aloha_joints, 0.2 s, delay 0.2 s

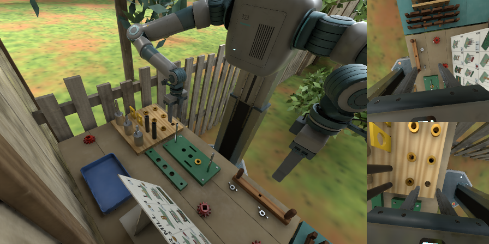R joints 63 45 -108 132 -130 77 4, 359 -195 55, 0 0 -100, -100 0 0, 55. L joints 87 72 -88 129 89 -89 -33, 448 368 295, 0 -1 -100, 100 0 0, 70. Torso joints 875. Base. Camera 869 351 683, -55 -51 -66, -73 68 9
[1.514, 1.249, -1.538, 2.254, 1.546, -1.560, -0.570, 0.55, 1.095, 0.788, -1.880, 2.295, -2.272, 1.346, 0.077, 0.43, 0.875, 0.000, 0.000, 0.000]

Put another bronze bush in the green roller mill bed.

[1.514, 1.248, -1.539, 2.252, 1.545, -1.561, -0.571, 0.55, 1.126, 1.025, -1.918, 2.285, -2.261, 1.216, -0.135, 0.43, 0.875, 0.000, 0.000, 0.000]
